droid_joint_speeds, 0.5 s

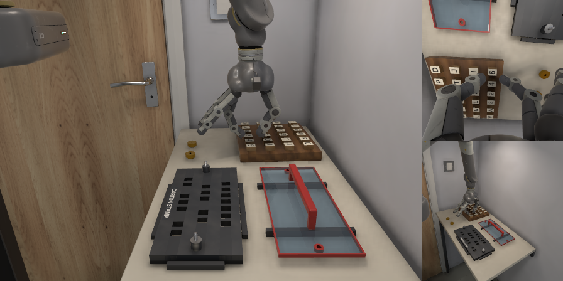R joints -7 51 13 105 -32 30 -141, 560 156 83, 1 0 -100, -98 18 -1, 28, tips 0 -27 176, 30 125 156, 0 24 178, -30 125 156. Torso joints 949. Camera 347 -590 354, 13 92 -36, 99 -16 -4

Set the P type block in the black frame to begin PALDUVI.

[-0.01, 0.03, -0.02, 0.00, 0.00, -0.05, 0.04, 0.81, 0.000, 0.000, 0.000, 0.000, 0.000, 0.000, 0.000, 0.000, 0.000, 0.000, 0.000, 0.000, 0.000]
